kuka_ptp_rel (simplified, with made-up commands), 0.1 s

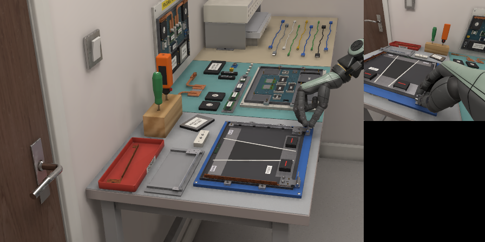R joints 76 -14 101 49 -80 -45, 327 -219 38, 27 40 -87, 89 -46 7, 0, tips 19 47 149, 31 64 150, 8 64 150, -13 51 68. Torso joints 827. Base. Camera 883 1237 753, -11 -90 -42, -99 14 -5

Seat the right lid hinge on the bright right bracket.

PTP_REL {A1 -0.01, A2 0.05, A3 -0.37, A4 0.04, A5 0.22, A6 -0.24}
